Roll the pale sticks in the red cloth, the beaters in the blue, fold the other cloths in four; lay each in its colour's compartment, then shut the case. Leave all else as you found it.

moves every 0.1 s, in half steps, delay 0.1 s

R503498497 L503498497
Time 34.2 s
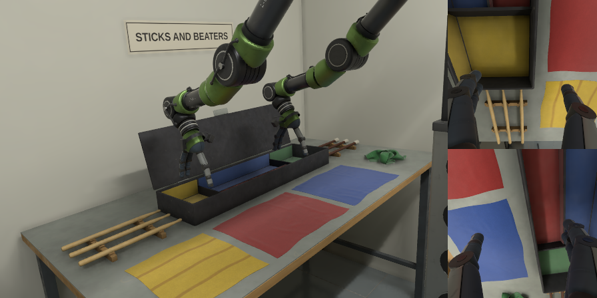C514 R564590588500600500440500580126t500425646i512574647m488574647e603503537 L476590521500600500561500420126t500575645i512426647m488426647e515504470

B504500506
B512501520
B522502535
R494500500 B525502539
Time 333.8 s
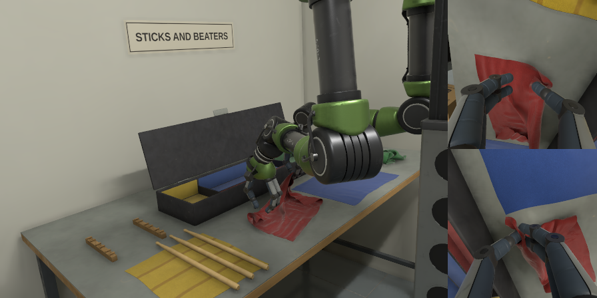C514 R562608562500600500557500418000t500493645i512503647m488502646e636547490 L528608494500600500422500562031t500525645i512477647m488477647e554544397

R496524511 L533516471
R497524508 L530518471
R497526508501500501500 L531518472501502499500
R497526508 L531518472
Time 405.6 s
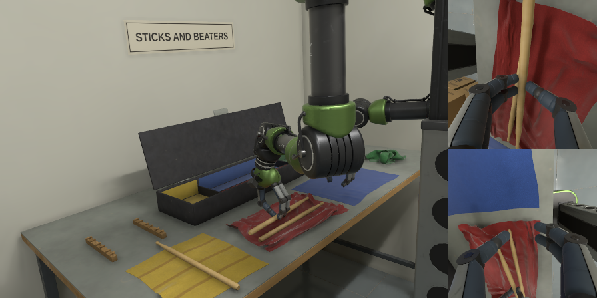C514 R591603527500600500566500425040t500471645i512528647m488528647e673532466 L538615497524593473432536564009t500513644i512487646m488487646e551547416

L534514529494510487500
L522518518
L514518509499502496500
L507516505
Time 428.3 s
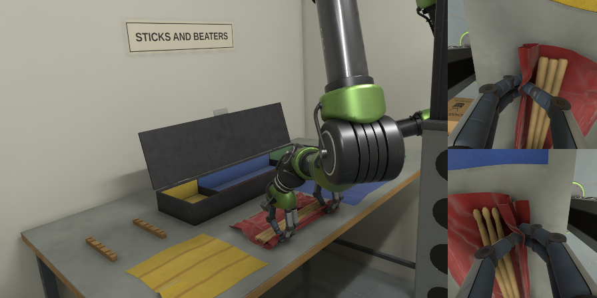C514 R579622514500600500568500427000t500494645i512504646m488504646e671538487 L536621474500600500432499573000t500507645i512496647m488496647e553539380

R500488500 L499488499
R500490500 L501490499
hold
hold
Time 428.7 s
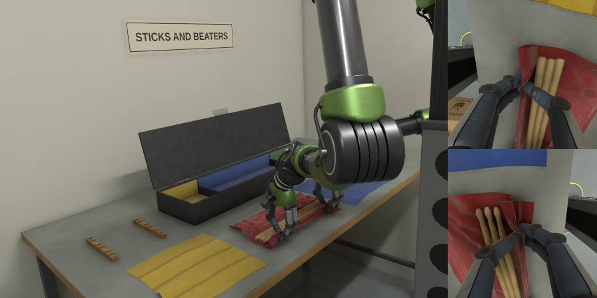C514 R579620514500600500568500427000t500494645i512504646m488504646e672538487 L536620474500600500432500573000t500507645i512496647m488496647e553538379

L499500499
hold
hold
hold
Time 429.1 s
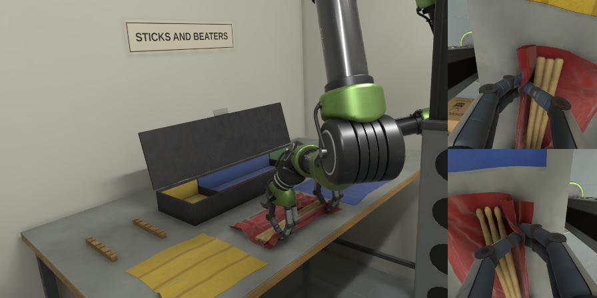C514 R579620514500600500568500427000t500494645i512504646m488504646e672538487 L536620474500600500432500573000t500507645i512496647m488496647e553538379

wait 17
R500496500 L500496500
R500492503 L499492501
R498486504 L497486503
R497482505 L496482504
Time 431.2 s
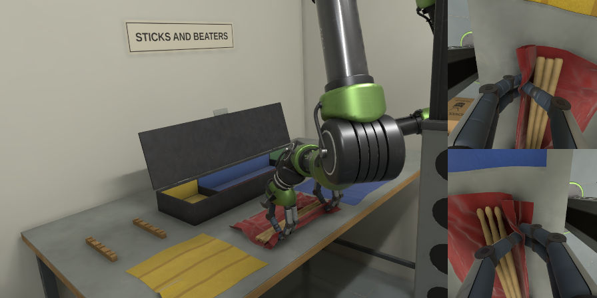C514 R579619514500600500568500427000t500494645i512504646m488504646e672538487 L536619474499600500432500573000t500507645i512496647m488496647e553538379

R492484509 L491484508
R489488512 L489488512
R485494516 L486492515
R485496516 L485494516
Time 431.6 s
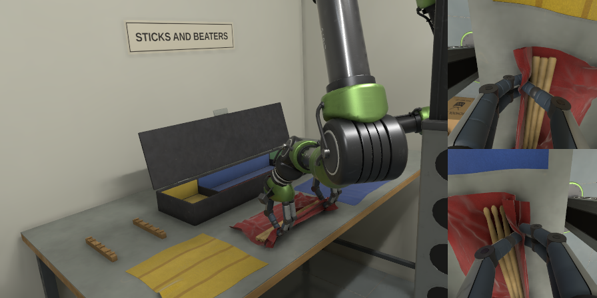C514 R578617516500600500568500427000t500494645i512504646m488504646e670538485 L535616476500600500432500573000t500507645i512496647m488496647e554539380

R485498516 L485496516
R485498516 L485498516
R485498516 L485500516
R486500518 L485500516
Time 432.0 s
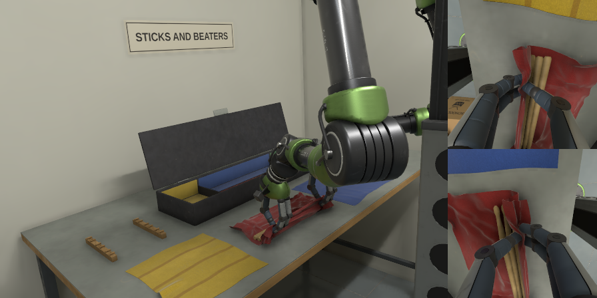C514 R575616519501600500568500427000t500494645i512504646m488504646e668539485 L532616478500600500432500573000t500507645i512496647m488496647e556540382

R486502518 L485502516
R486504518 L485502516
R485504516 L486502515
R486504515 L485502516
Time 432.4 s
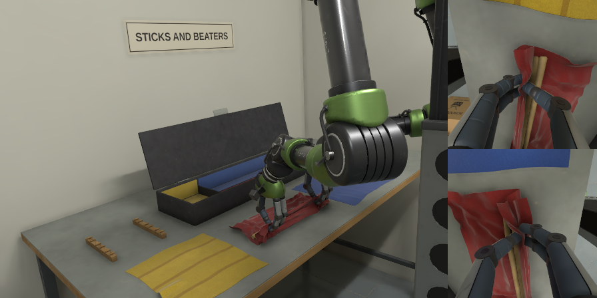C514 R573617522501600500568500427000t500494645i512504646m488504646e664540484 L530616481500600500432500573000t500507645i512496647m488496647e557541386

R486502515 L485504516
R485502516 L485504516
R488502513 L487502512
R491502511 L490502509
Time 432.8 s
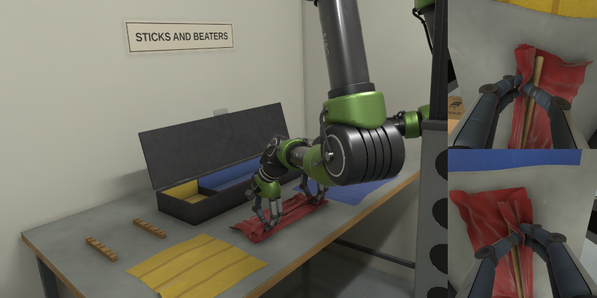C514 R570617525501600500568500427000t500494645i512504646m488504646e660542484 L527617484500600500432500573000t500507645i512496647m488496647e557542390

hold
hold
R500500500
hold
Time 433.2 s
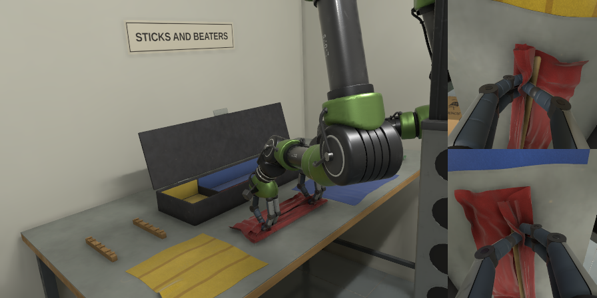C514 R569617526501600500568500427000t500494645i512504646m488504646e659542484 L526617485500600500432500573000t500507645i512496647m488496647e557542391

hold
hold
hold
hold
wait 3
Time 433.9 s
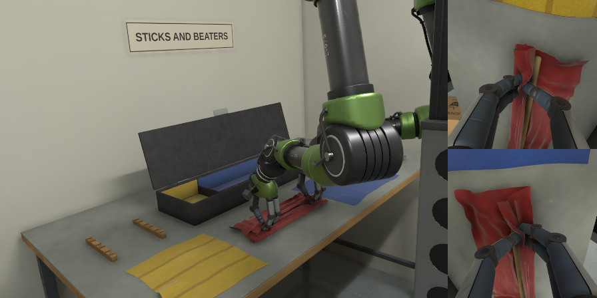C514 R569618526500600500568500427000t500494645i512504646m488504646e659542484 L526617485500600500432500573000t500507645i512496647m488496647e557542391

hold
hold
hold
hold
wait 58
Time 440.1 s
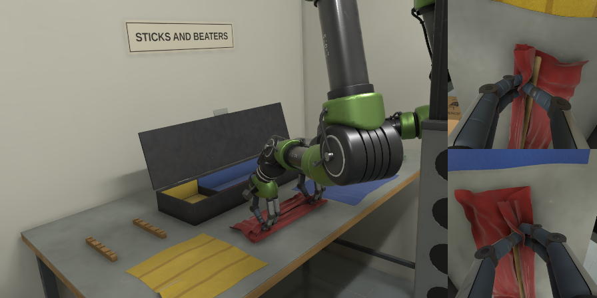C514 R569618526500600500568500427000t500494645i512504646m488504646e659542484 L526617485500600500432500573000t500507645i512496647m488496647e557542391

hold
hold
hold
hold
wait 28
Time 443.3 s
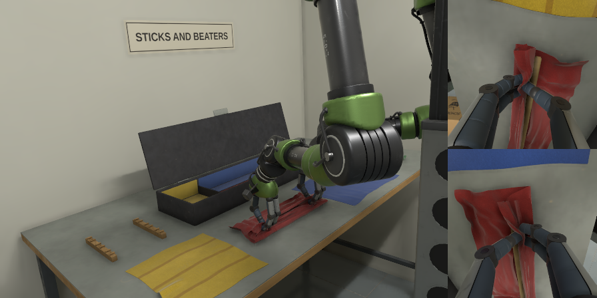C514 R569618526500600500568500427000t500494645i512504646m488504646e659542484 L526617485500600500432500573000t500507645i512496647m488496647e557542391

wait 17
R500500500t500524485i500481489m500483490 L500498500t500475485i500520489m500520489
R499500501t500508494i500496496m500498496 L499498501t500492494i500504495m500504495
R498500504t500487500i500514500m500515500 L497500503t500512499i500486499m500486499
R495498507t500480501i500520501m500520501 L494500505t500519501i500479500m500479500
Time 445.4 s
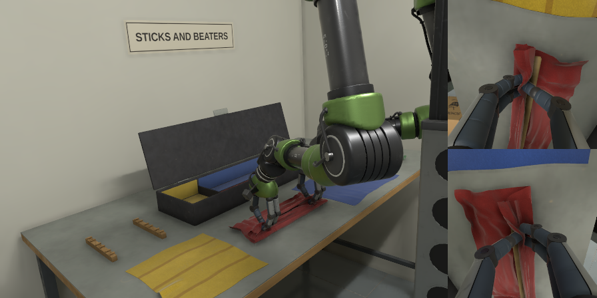C514 R569618526501600500568500427000t500494645i512504646m488504646e659542484 L526617485500600500432500573000t500507645i512496647m488496647e557542391

R494498508t500477502i500522501m500522502 L494500508t500522502i500477501m500477501
R490498509t500487501i500513501m500512501 L491498511t500512502i500487501m500487501
R491500511t500496500i500505500 L491498511t500504500i500496500m500496500
R489500512 L489498512
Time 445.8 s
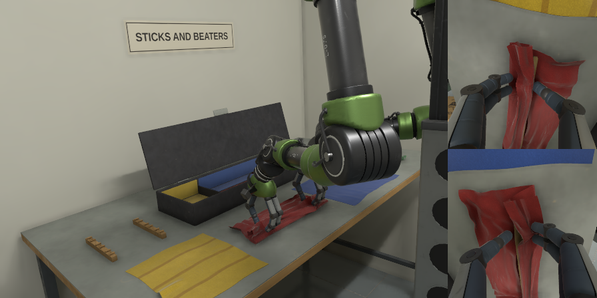C514 R568618527501600500568500427035t500473646i512525647m488525647e658543484 L525617487500600500432500573035t500527645i512475647m488475647e557543392

R489500512t500501500m500499500 L489500512t500499500
R488498511 L489500512
R488498511 L488500511
R489500512 L488500511
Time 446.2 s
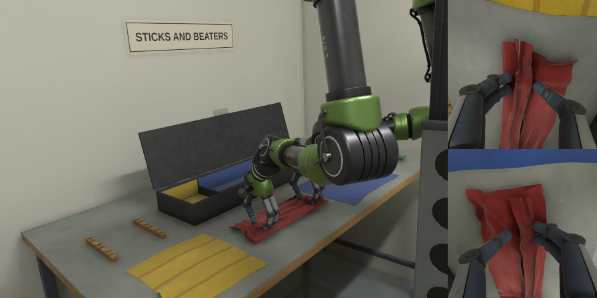C514 R565618529501600500568500427035t500473646i512525647m488525647e655543484 L523617489500600500432500573035t500526646i512475647m488475647e557544395

R489500512 L489498512
R489500512 L489498512
R489498512 L489498512
R489498512 L489500512
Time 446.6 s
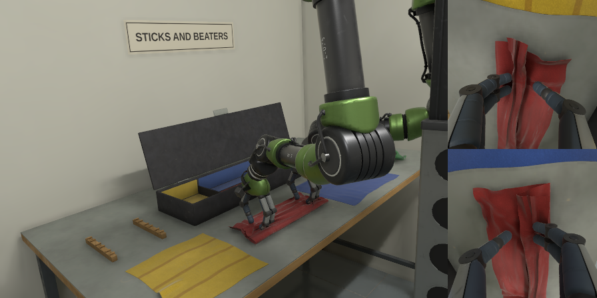C514 R563618531501600500568500427034t500474646i512525647m488525647e653544485 L521617491500600500432500573034t500526646i512475647m488475647e557544397

R489498512 L489500512
R488500511 L489500512
R491500508 L491498508
R494500505 L494498505
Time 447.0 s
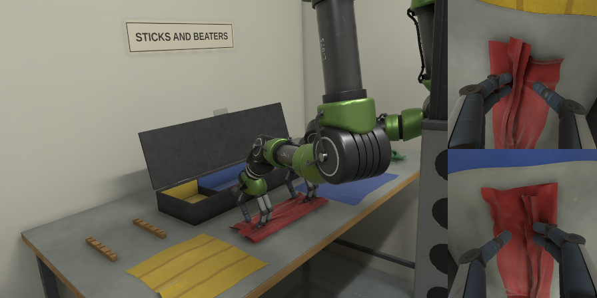C514 R561618534501600500568500427034t500474646i512525647m488525647e650545485 L519617493500600500432500573034t500526646i512475647m488475647e557545400

R498498504 L497498503
hold
R500498500
hold
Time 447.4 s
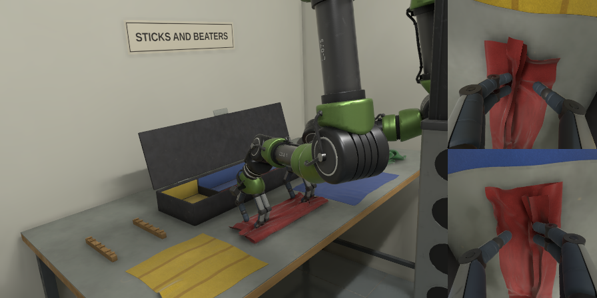C514 R561618535501600500568500427034t500474646i512525647m488525647e649545486 L518617494500600500432500573034t500526646i512475647m488475647e557545401

hold
hold
hold
hold
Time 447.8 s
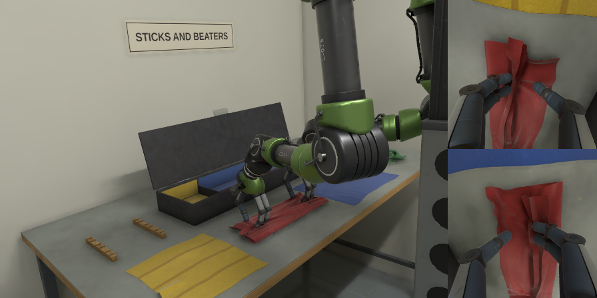C514 R560618534501600500568500427034t500474646i512525647m488525647e649545486 L518617494500600500432500573034t500526646i512475647m488475647e557545401

R499498501 L499498501
R497496505 L496496504
R492488512 L490490509
R490480519 L485484513
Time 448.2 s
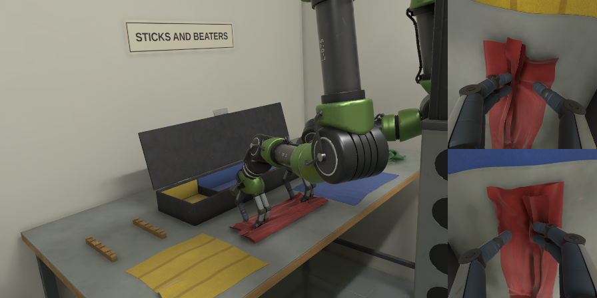C514 R560617535501600500568500427034t500474646i512525647m488525647e648545486 L517617495500600500432500573034t500526646i512475647m488475647e557545402

R490474528 L479478516
R492474531 L476476516
R495482537 L471482515
R496492538 L468492515
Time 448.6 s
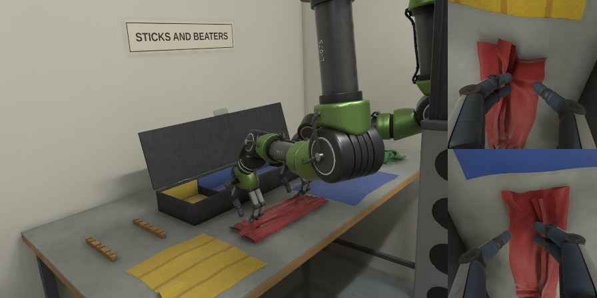C514 R558613541500600500568500427034t500474646i512525647m488525647e645546487 L513613498500600500432500573034t500526646i512475647m488475647e556546405

R496498535 L472500514
R498502525 L480502510
R499500514 L488502505
hold
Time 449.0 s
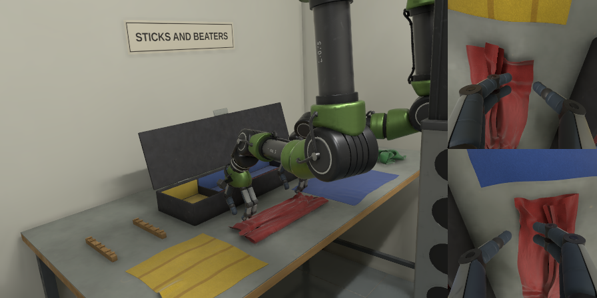C514 R557613546501600500568500427034t500474646i512525647m488525647e642546487 L508613500500600500432500573034t500526646i512475647m488475647e555546409

R501498501
hold
hold
hold
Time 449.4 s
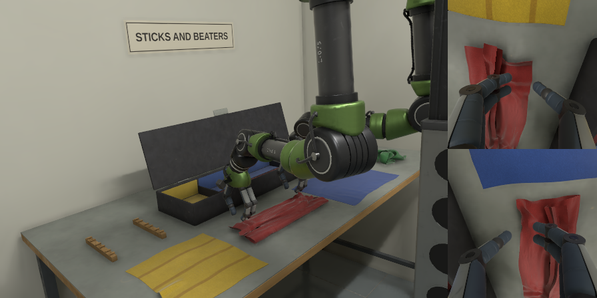C514 R557613546501600500568500427034t500474646i512525647m488525647e642546488 L508614500500600500432500573034t500526646i512475647m488475647e555546409

hold
R503504500t500505500i500495500m500495500 L500502500t500498500i500501500m500501500
R506508500 L499508501t500493498i500505499m500505499
R508516503t500505500i500495500m500495500 L496516504t500497500i500502500m500502500
R510522505t500503499i500498499m500498499 L494522505t500493498i500506499m500506499
R508524506t500510497i500492498m500492498 L494524505t500502501i500500501m500500501
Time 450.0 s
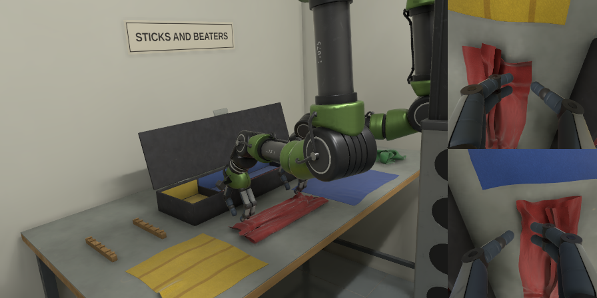C514 R558614547501600500568500427026t500478646i512521647m488520647e642546487 L508615500500600500432500573027t500522645i512477646m488477646e555546409

R504520504t500504499i500497499m500498499 L496522504i500499500
R504518502t500508497i500493498m500494498 L499518501
R501516499t500497501i500502501m500503501 L500516500i500499500m500499500
R501518499t500496502m500502502 L501514499
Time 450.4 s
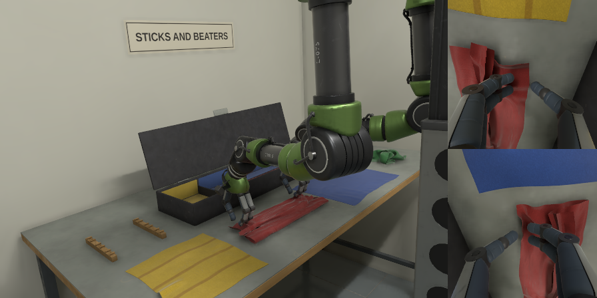C514 R559618548501600500568500427014t500485644i512516645m488516645e641546488 L507619501500600500432500573028t500523645i512478646m488478647e554547411

R501516499i500503502m500503502 L501514499
R501514499 L501512499
R501510499 L501510499
hold
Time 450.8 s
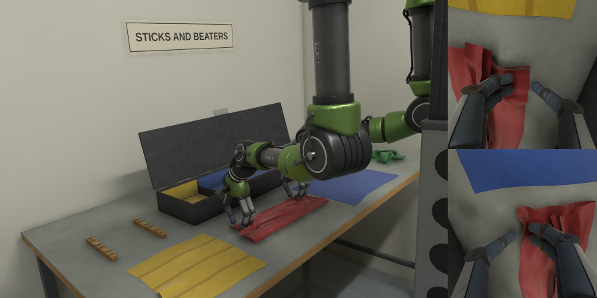C514 R559622548501600500568500427020t500481646i512518647m488518647e641546488 L507622501500600500432500573029t500523646i512477647m488477647e554547412

R501504499
hold
hold
Rt500505500i500495500m500495500 Lt500495500i500505500m500504500
hold
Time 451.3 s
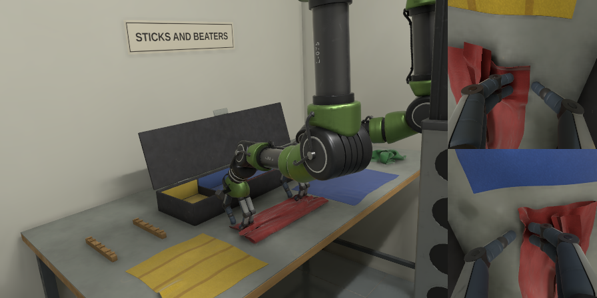C514 R559622548501600500568500427020t500481646i512518647m488518647e641546488 L507622501500600500432500573029t500524646i512477646m488478646e554547412

Rt500505500i500495500m500495500 Lt500495500m500504500
Rt500505500i500495500m500495500 Lt500494500i500504500m500504500
Rt500505500i500495500m500495500 Li500504500m500504500
Rt500505500i500495500m500495500 Lt500494500i500504500m500504500
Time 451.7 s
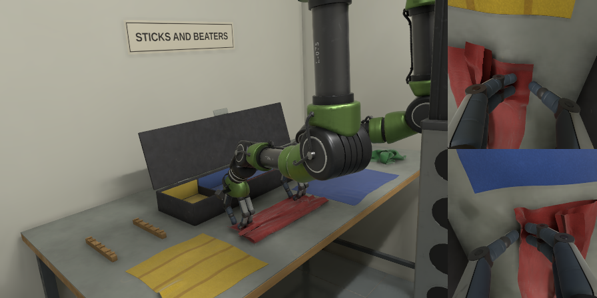C514 R559622548500600501568500427009t500486646i512512647m488512647e641546488 L507622502499600500432499573019t500518646i512483646m488482646e554547412

Rt500506500i500495500m500495500 Lt500494500i500504500m500504500
Rt500506500i500495500m500495500 Li500505500m500504500
Rt500506500i500495500m500495500 Lt500494499m500504500
Rt500506500i500495500m500495500 Lt500494499i500505500m500504500
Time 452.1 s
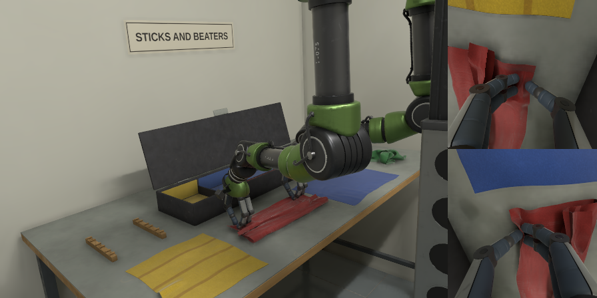C514 R559622548500600501568500427000t500492646i512506647m488506647e641546488 L507622502499600501432499573009t500513646i512487647m488487646e554547412

Rt500506500i500494500m500495500 Lt500494500i500505500m500504500
Rt500507497i500494498m500495498 Lm500504500
Rt500519490i500485493m500485493 Lt500496500i500504500m500504500
Rt500529481i500477487m500477487 Lt500495500i500505500m500504500
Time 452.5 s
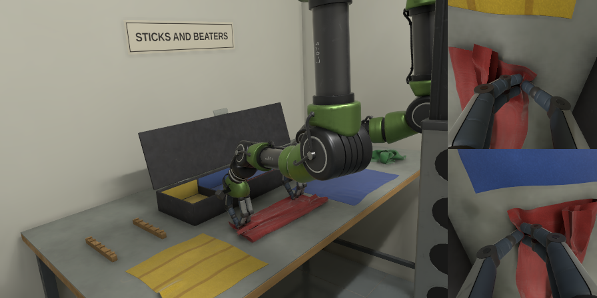C514 R559621548500600501568500427000t500494646i512505648m488504647e641546488 L507622501499600500432499573000t500507646i512492647m488492646e554547412

Rt500531480i500475486m500475486 Lt500495500i500505500m500504500
Rm500476486 Lt500495500i500505500m500504500
Lt500499499i500501499m500505500
Lm500506500
Lt500492496i500507497m500505497
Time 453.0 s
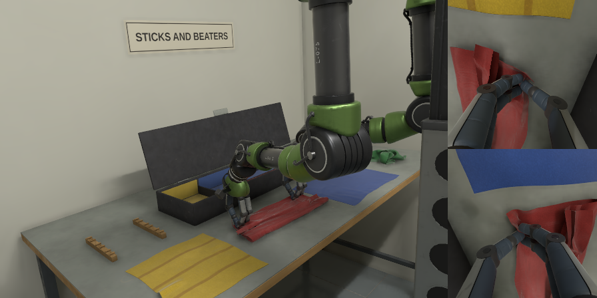C514 R559622548500600501568500427000t500496646i512503647m488503647e641546488 L507621501499600500432499573000t500506647i512493647m488494648e554547412

Lt500481491i500515494m500512494
Lt500471483i500522489m500519489
Lt500469480i500525487m500523487
hold
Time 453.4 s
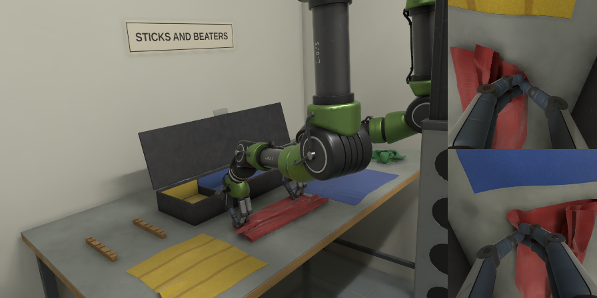C514 R559622548500600501568500427000t500496646i512503647m488503647e641546488 L507622501499600500432499573000t500504646i512494647m488495647e554547412

Li500524487
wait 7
R503502497 L502500496
R503498497 L502498496
R503494497 L502494496
R503492497 L502492496
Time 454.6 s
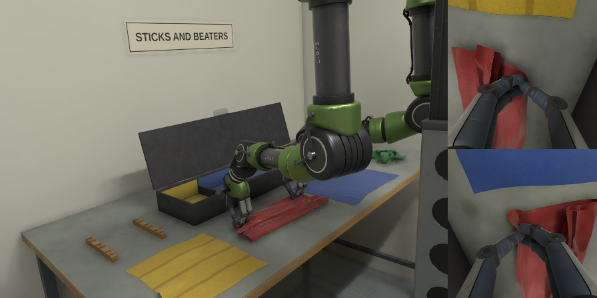C514 R559622548500600500568500427000t500496646i512503647m488503647e641546488 L507622501500600500432500573000t500504646i512495647m488495647e554547412

R503490497 L503490497
R503490495 L504490496
L503492497
hold
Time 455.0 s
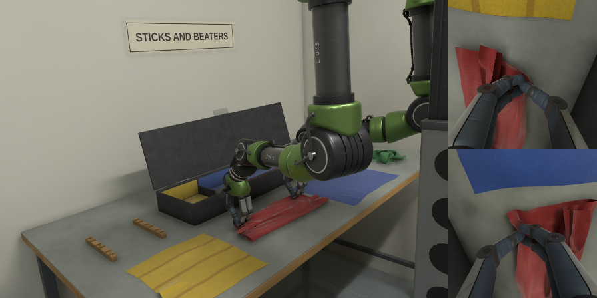C514 R559620547500600500568500427000t500496646i512503647m488503647e642546487 L507620501500600500432500573000t500504646i512495647m488495647e554547411

hold
hold
hold
hold
